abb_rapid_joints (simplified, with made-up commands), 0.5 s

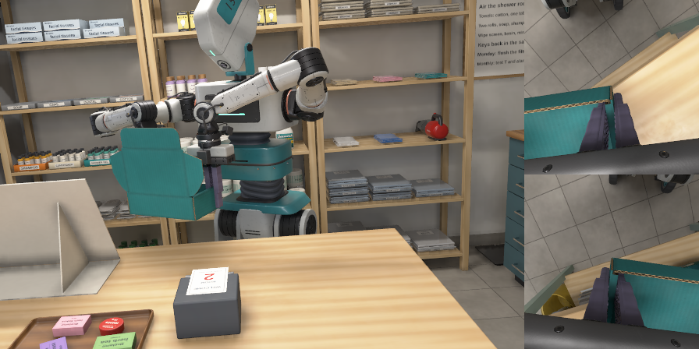R joints 85 36 -78 108 88 -101 72, 424 -135 118, 0 -2 -100, 0 100 -2, 9. L joints 117 23 -117 105 111 -70 72, 419 85 112, 0 1 -100, -1 100 1, 9. Torso joints 402. Base. Camera 1514 816 497, -86 -45 -23, -45 89 -7
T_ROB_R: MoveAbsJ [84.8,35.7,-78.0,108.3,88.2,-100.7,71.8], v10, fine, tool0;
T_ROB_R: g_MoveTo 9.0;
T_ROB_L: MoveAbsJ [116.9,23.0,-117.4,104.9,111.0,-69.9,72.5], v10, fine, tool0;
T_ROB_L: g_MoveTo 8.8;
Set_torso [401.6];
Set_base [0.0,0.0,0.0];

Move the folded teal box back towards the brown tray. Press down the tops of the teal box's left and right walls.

T_ROB_R: MoveAbsJ [84.9,35.2,-78.1,107.6,88.7,-101.3,71.8], v300, fine, tool0;
T_ROB_R: g_MoveTo 6.1;
T_ROB_L: MoveAbsJ [117.4,22.7,-117.6,105.8,110.1,-69.6,73.2], v300, fine, tool0;
T_ROB_L: g_MoveTo 0.0;
Set_base [0.0,0.0,17.5];
